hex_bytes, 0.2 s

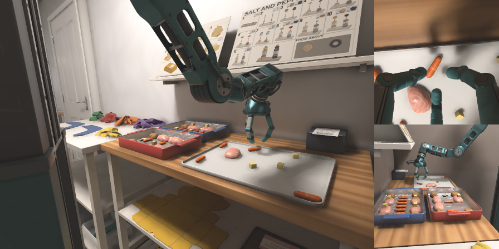R 258 210 728, 0 100 0, 24 0 -97, 38, tips 0 -27 153, 23 13 152, -24 14 153. Base. Camera 270, -1 19 98, 100 5 0

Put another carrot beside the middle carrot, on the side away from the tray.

80380193F800800800BD5800800800800800800800800800800800800
